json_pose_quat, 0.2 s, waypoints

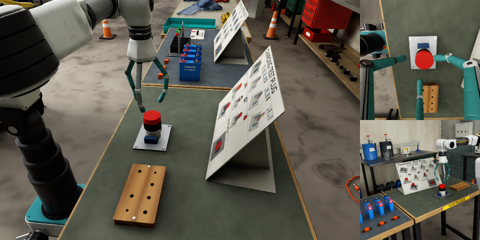R 462 -18 145, 0 0 -100, 84 -54 0, 72, tips 0 -42 199, 37 21 199, -37 21 199. Base. Camera 626 -654 545, -7 80 -59, 100 9 0
{"arm": {"position": [0.462, -0.018, 0.145], "rotation": [0.001, 0.878, 0.479, 0.000], "gripper": 0.072, "thumb": [0.000, -0.042, 0.199], "index": [0.037, 0.021, 0.199], "middle": [-0.037, 0.021, 0.199]}, "base": [0.000, 0.000, 0.000]}

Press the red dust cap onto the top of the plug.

{"arm": {"position": [0.453, -0.017, 0.177], "rotation": [-0.002, 0.877, 0.480, 0.000], "gripper": 0.074}, "base": [-0.001, -0.001, 0.000]}
